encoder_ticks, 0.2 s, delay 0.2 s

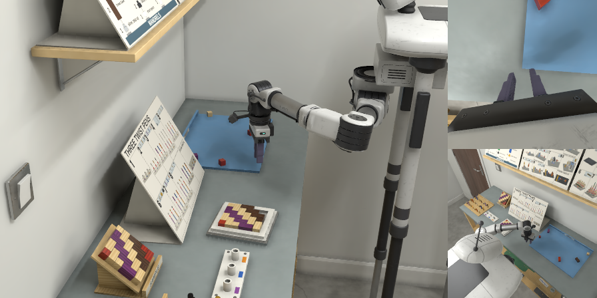R joints -85 96 83 129 81 93 -62, 586 130 921, -1 0 -100, 31 -95 -1, 30. Torso joints 604. Base. Camera 394 1886 1780, 16 -89 -43, -98 -18 1
1079,3140,2989,3511,2965,3101,1343,30,604,0,0,2048

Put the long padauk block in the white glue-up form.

1287,3174,3003,3523,2945,3066,1027,30,605,0,0,2048
